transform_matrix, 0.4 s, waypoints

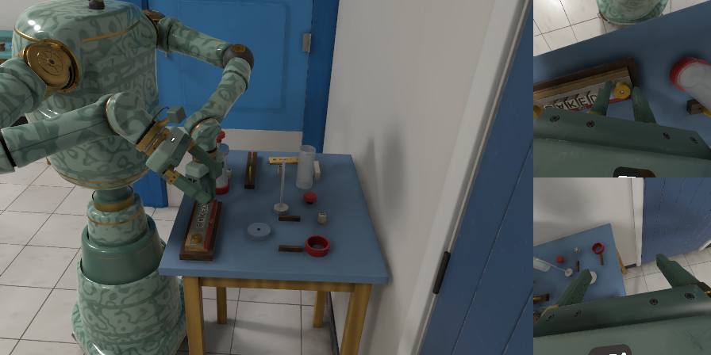R 480 -313 267, 76 16 -63, 20 -98 0, 110. L 361 -70 54, 1 1 -100, 22 97 1, 34. Base. Camera 788 -998 717, -23 83 -51, 96 29 3
right matrix: 0.620 0.204 0.757 0.480 0.129 -0.979 0.158 -0.313 0.774 0.000 -0.634 0.267; gripper: 0.110
left matrix: -0.975 0.224 0.007 0.361 0.224 0.975 0.011 -0.070 -0.004 0.013 -1.000 0.054; gripper: 0.034
base: 0.000 0.000 0.000

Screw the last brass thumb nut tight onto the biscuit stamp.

right matrix: 0.620 0.204 0.758 0.480 0.129 -0.979 0.158 -0.313 0.774 0.000 -0.633 0.267
left matrix: -0.975 0.223 0.006 0.360 0.223 0.975 0.012 -0.071 -0.003 0.013 -1.000 0.054; gripper: 0.000
